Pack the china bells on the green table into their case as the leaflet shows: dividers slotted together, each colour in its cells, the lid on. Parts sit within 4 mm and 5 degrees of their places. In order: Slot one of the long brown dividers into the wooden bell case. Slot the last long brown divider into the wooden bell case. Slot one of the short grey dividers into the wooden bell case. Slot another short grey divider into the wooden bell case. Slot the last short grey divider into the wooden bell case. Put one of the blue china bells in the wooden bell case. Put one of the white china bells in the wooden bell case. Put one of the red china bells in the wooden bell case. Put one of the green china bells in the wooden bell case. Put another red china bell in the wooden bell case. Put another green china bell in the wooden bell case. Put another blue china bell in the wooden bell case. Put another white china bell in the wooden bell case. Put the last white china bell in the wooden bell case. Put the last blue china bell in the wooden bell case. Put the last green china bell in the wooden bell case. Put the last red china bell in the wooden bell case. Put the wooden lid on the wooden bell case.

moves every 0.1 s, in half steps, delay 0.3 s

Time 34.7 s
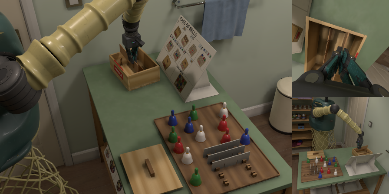C538 R470744639497600506412500453002e483610544

R498538502495500497500e494528520
R498540502
R498542502
R498544500
R498546500
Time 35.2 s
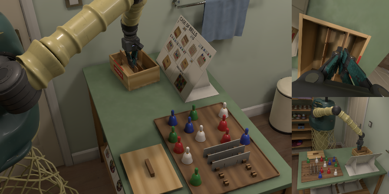C538 R470752639500600500412500453002e481614549

R500540500
R500530498
R500518500
R500508500
R498506500
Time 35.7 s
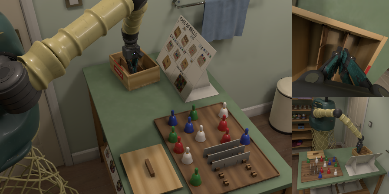C538 R470763640500600500412500453002e480622553

hold
hold
R500506500500500502518
hold
hold
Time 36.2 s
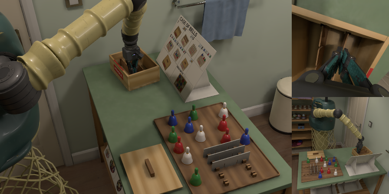C538 R470764640500600500412500453002e479623554

R498498500502500500500
hold
hold
hold
R500480500e506490491
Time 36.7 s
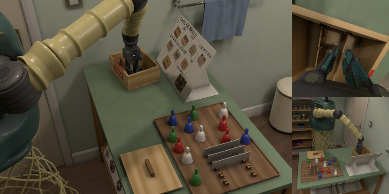C538 R469765640500600500412500453024e480624554

R500454500
R500424500
R502408498
R506414489500504500500
R515432474498508500500e513452463
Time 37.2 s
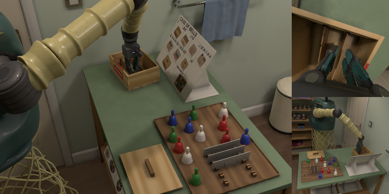C538 R469759640500600500412500453024e480621552

R534458446498518500500
R551476424500528500500
R559486410500532502500
R558492406498534502500e531464434
R560498406498534500500e530470437
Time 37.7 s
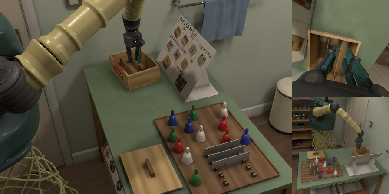C538 R476740629501600501406501465024e483602539

R560500408498534500500e524470440
R558500408498534500500e520472441
R558498408500534500500e518472441
R558500408500532500500e518476441
R560500408498532498500e518478441
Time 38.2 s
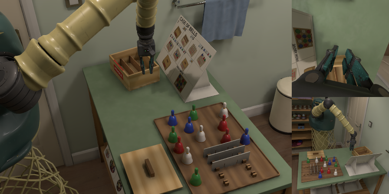C538 R491739606500600500400500493024e489595525

R558500408498532498500
R558500408498534500500
R558500408498534500500
R558500406498532500500e514486438
R558498408500532500500e515488434
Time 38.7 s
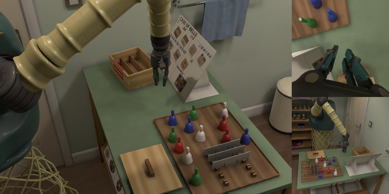C538 R509739579500600500404500528024e495587505

R558498408500534500500e513490436
R558500408498534498500e510492441
R558500408498532498500e510494441
R558500408498532500500
R558498408500534500500
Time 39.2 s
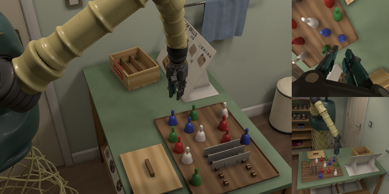C538 R523739556500600501415499553024e499585491

R558500408500534498500
R558500408498532498500e506502441
R558500408498534500500
R558502406500534500500
R559508410500532498500
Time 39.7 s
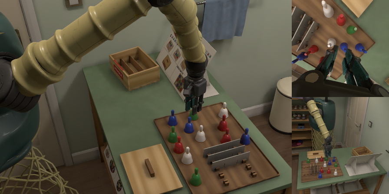C538 R541739528500600500438500579024e502584470

R555518413498532498500e513520454
R543532432498526500500e517528466
R531540451500518500500
R517534474
R505520493
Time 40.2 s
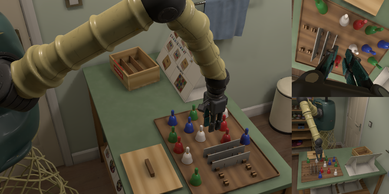C538 R554742506500600500462500593024e504587458

hold
hold
R498498500
hold
hold
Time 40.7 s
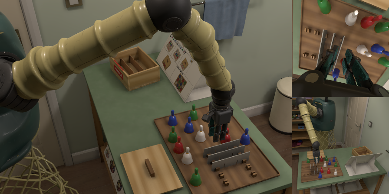C538 R558749501500600500467500595024e507592456

hold
R498498502
R497498505
R498498502
hold
hold
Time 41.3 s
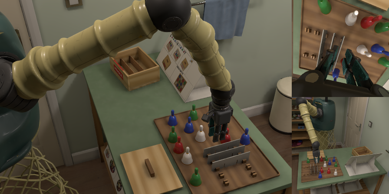C538 R557749501500600500467500595024e507592456

hold
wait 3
R500512500
R500530500
R502552500
R502564500
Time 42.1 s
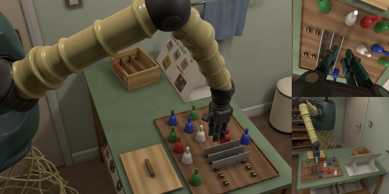C538 R557750502500600500467500595024e507593456

R500560500
R498544500e515534513
R498524500e509522504
R498512500e505510503
Re501502504
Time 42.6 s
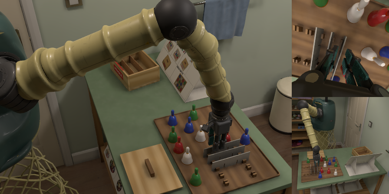C538 R558763502500600500467500595024e511601461

hold
hold
R498498500500502500476
hold
hold
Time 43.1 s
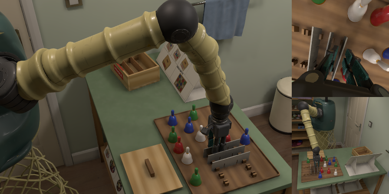C538 R558766502500600500467500595024e512604462

hold
hold
hold
R498478500
R498454500e486470482
R498424502e476450474
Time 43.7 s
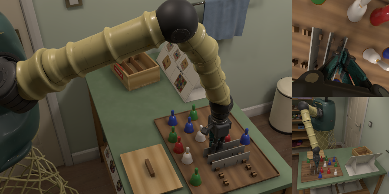C538 R558766501500600500468500595002e512604462

R495406505e470438472
R484402522498498500500e465432487
R470412543
R455436567500498500500
R445460581500498498500
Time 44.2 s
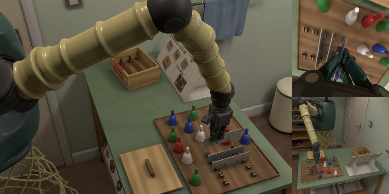C538 R557749502500600501468499595002e508594457

R439480588500496498500e478470572
R437490591
R437498589502498500500
R437500589502496500500
R437500591
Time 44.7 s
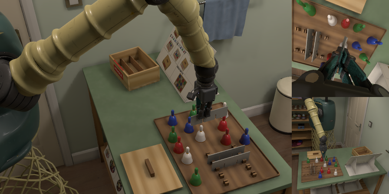C538 R544737522502600500466501594002e499580469

R437498589502498500500e475492575
R437498591502496498500e472494573
R439498588
R437500589502498500500
R437500591502498500500
